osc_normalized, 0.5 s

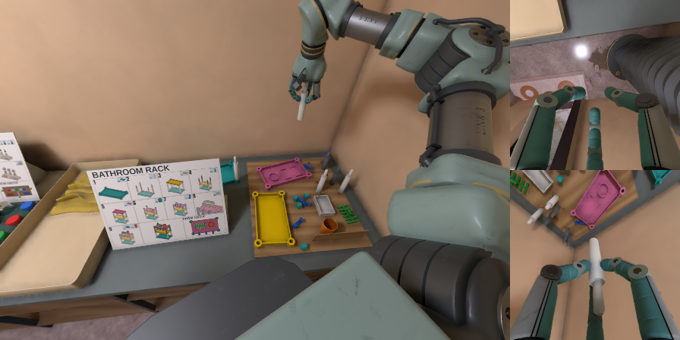R 546 -470 420, 25 -27 -93, 97 6 24, 17, tips 0 -15 146, 15 9 146, -14 8 145. L 299 325 361, 0 0 -100, 0 -100 0, 34, tips 0 25 146, 21 -12 147, -21 -12 147. Base. Head -28 45. Camera 97 -38 675, 62 -33 -71, -47 -88 0

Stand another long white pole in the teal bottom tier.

[-0.032, 0.102, 0.037, 0.000, 0.000, 0.000, 0.97, 0.000, 0.000, 0.000, 0.000, 0.000, 0.000, 0.000, 0.000, 0.000, 0.000, 0.000, 0.000, 0.000, 0.000, 0.000, 0.52, 0.000, 0.000, 0.000, 0.000, 0.000, 0.000, 0.000, 0.000, 0.000, 0.000, 0.000, 0.000, 0.000, 0.000]
